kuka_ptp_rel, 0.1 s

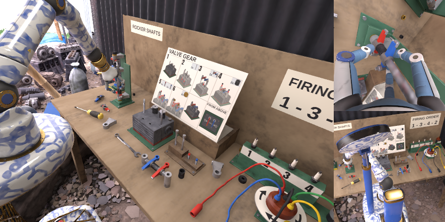R joints -30 45 6 97 -65 23 93, 599 279 116, 53 1 -85, 85 -3 53, 36, tips 0 -46 147, 14 5 144, -15 9 145. Torso joints 587. Base. Camera 85 -620 609, 61 58 -54, 72 -69 7

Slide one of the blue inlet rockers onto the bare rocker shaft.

PTP_REL {A1 -0.40, A2 0.40, A3 0.07, A4 -0.79, A5 0.90, A6 1.47, A7 0.52}
GRIP(20.9)
